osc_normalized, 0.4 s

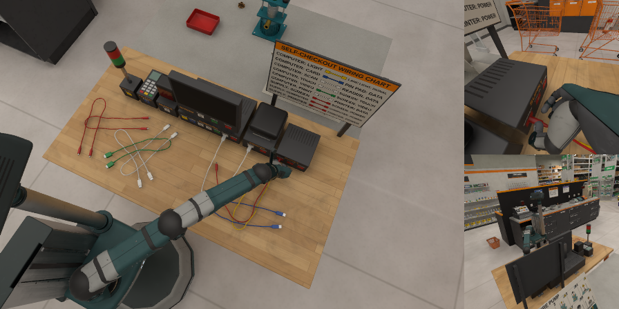R 478 712 895, -30 60 -74, 93 2 -37, 11, tips 17 29 106, 18 65 108, 6 45 71. Base. Camera 463 260 2088, -15 31 -94, 91 42 0

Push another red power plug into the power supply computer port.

[-0.002, -0.132, 0.057, 0.003, -0.002, -0.027, 0.80, 0.000, 0.000, 0.000, 0.000, 0.000, 0.000, 0.000, -0.002, 0.010, 0.000, 0.000, -0.001]
